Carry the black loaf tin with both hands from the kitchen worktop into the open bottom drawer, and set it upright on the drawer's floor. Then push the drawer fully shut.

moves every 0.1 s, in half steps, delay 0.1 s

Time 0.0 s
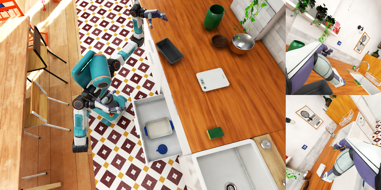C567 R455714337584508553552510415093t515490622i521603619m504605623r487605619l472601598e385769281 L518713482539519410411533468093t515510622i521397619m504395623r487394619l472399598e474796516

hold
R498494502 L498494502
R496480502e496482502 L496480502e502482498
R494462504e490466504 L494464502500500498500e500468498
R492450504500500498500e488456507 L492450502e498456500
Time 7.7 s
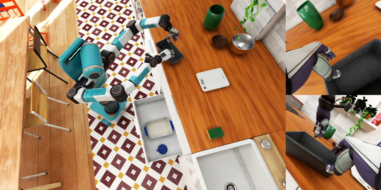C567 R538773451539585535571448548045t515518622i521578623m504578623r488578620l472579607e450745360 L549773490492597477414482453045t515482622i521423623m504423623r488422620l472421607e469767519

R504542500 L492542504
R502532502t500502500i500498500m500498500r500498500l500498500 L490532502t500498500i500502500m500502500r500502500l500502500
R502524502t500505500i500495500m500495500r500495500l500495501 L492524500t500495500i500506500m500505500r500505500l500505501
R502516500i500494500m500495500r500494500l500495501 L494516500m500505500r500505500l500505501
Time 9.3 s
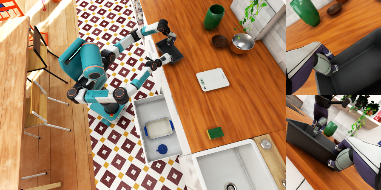C567 R539782451539585535571448548008t515535622i521559622m504557623r488554620l473559608e451754360 L548782490492597477413482454007t515464622i521441622m504443623r488446620l473442608e470780517

Rt500505500m500495500l500499500 Lt500495500i500503500m500505500
Rt500500499i500498500m500496500l500503500 Lt500499500i500504499l500501500
Rt500500499i500496499 Lt500500499i500505499m500501500l500499500
Rt500503499i500499500m500499500l500501500 Li500504499l500496501
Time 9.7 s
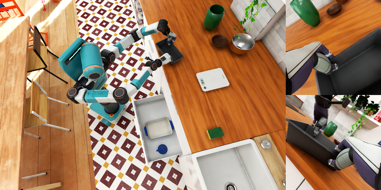C567 R539782451539585535571448548005t515536622i521559622m504552623r488552620l473559607e451753360 L548782490492597477413482454002t515463623i521444621m504447624r488448620l472445607e470780517

R498498500t502521492i499492498m500495497r500498499l500501500 L498498498i501500500
R496486498t505536481i499484494m501490494 L496486496t502480492i499506498m500506497r500503499e496484506
R490472494502502500500t507543471i499476490m501486492r501492497l500499500 L494472494500502500500t505465481i499515494m501511494r501506498l501502500e496464510
R473460485502508500500i499479491r501492496 L485462483500508500500t508457471i498523490m501515492r501508496l501504499e496460510
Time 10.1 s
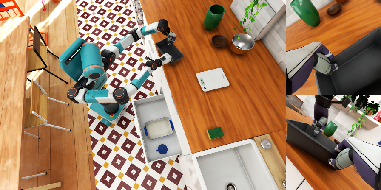C567 R538779451538586535571449548000t515540621i521554621m505552623r487552620l473560608e451752359 L547779490492597477413482454000t515460622i521447621m504447623r487447620l472441608e469777519

R457456476500514500500m500485491r502491496l500499500 L475460471500512502500i498521490m501516491r502510496
R434456463498522502500r502491496l500499500 L462462456498518504500t507458471m500517491l500501500
R416462456498526504500l500498500e481466439 L449468442498524508500l500498500
R408476450498528504500e479468441 L441482437500526508500
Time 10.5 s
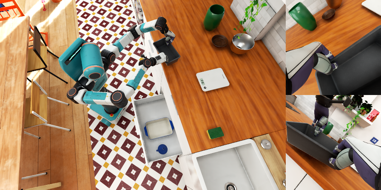C567 R525772443541587527579451538000t515540621i521554621m505552623r487551620l473560608e448746348 L540772481486596478408479467000t515460622i521448620m504447623r488448620l473444607e469770520

R406488450498528504500e474456449 L437492435500524508500l500499500
R406502450498526504500i499483492l500496499e470444459 L435506435500522508500r501510495l500498500
R406514450496524506500e472456463 L433516435500520508500
R409524448496520506500e478480465 L433526435500516508500e498512500
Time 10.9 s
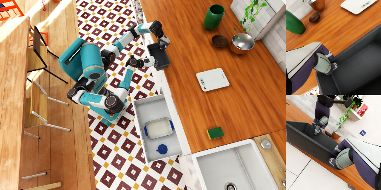C567 R505772432542589518586454523000t515540621i521553620m505552623r487552620l473557607e442736338 L525773466477596482405474483000t515459622i521448620m504447623r487448620l473442607e469771519

R415536448498518506500t508540472i499484493m501484491r502490495l499501500e488508463 L431538439500512508500l500498500e494514504
R424550450498512506500e492526460 L433548443500508508500e492514504
R432562449496506506500l499502500e490530458 L435560447502502508500e492518504
R447574448496502508500e488536457 L442572453502496506500e488522507
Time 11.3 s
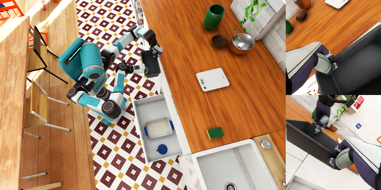C567 R488782421540591513589459517000t515541621i519553620m504552623r487552620l472558607e439740328 L511783454471595485405470489000t515460622i521448620m504447623r487448620l473440607e468775520

R462584450496496508500e486544453 L450582458502492504500m501517490l500498500e484518509
R478590451496490506500t508540473l500502500e482552449 L462588462502486506500e490514504
R492592450496486506500e475554447 L472590463502482504500e496504500
R508594450496486506500e472556449 L486590463502482504500e504482502
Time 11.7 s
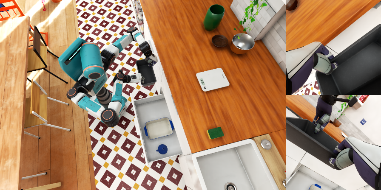C567 R483802411534593514590464525000t515541621i519553620m504552623r487552620l472560607e434751316 L502803445470594484407467481000t515459622i521448620m504448623r487448620l472438607e466779521

R518590449496486506500e472552455 L496588462502482502500e514438497
R524578451496488504500t508539473l500501500e472542463 L504578462502484502500
R526568451496492504500e475534471 L508566462502486502500e542336462
R528564449496494504500e477530475 L516560457502488500500
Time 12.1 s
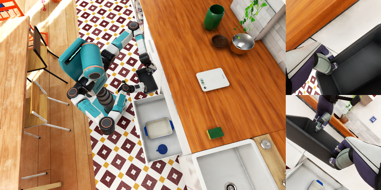C567 R487820400529595515588468535000t515541621i519553620m504552623r487553620l472561607e428761308 L502820437471594482411466470000t515460622i521448620m504448623r487449620l472438607e472755517

R533566438496496504500e477526477 L523566447502492500500
R535564430496500502500e475524475 L531564434
R534560422496504502500e475522477 L537560426
R530550424496506502500t508539474i501485494m502482490r502488494l500501500 L536550424500502500500
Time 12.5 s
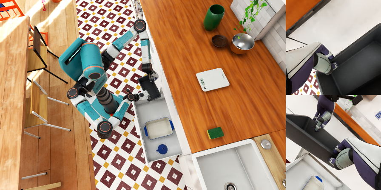C567 R494834386525596513588471538000t515541621i519553620m503552623r487553620l472562607e423766302 L508835423471594482412466467000t515460622i521448620m504448623r487449620l472438607e488738493

R525538435496508502500 L531538432502504500500
R518526449498510502500 L523524447500504500500
R510514463 L518512463500504498500
R505508478498506500500 L513506475
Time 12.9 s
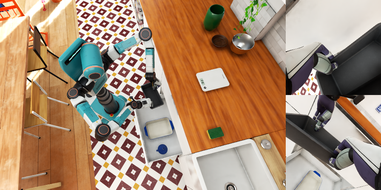C567 R498841375524596512590473535000t515541621i517553620m504552624r487553620l473563607e419769300 L513842411470594483411466470000t515459622i521448620m504448623r487449620l472438607e495738477

L507500488
R502498498t507539474i502484493m502482488
L502494502500500500500
R500496500i501486494 L502496500
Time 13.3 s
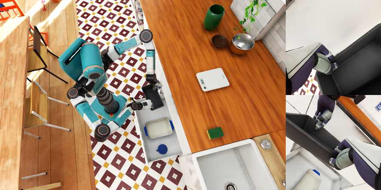C567 R499842373524596510590474534000t515541621i523552620m504552623r487553620l473563607e419769300 L514842410470594483411466470000t515460622i521448620m504448623r487449620l472438607e496739475

Ri497489495m502482489
R496502504500500500500 L492502506502498500500
R488514511500494500500 L479510515504492500500
R479524525498490504500t507538475i499487495 L463522532504488500500
